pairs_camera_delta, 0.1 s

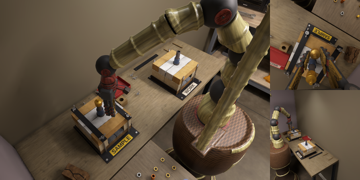R -113 96 913, -1 68 74, -24 71 -66, 34. Base. Camera 981, 0 -67 -74

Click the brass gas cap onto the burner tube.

position x=+45 y=-47 z=+29 rotation rx=+0.6 ry=+0.4 rz=-0.3 grip=-11 | base forward=+0 left=+0 turn_left=+0.0
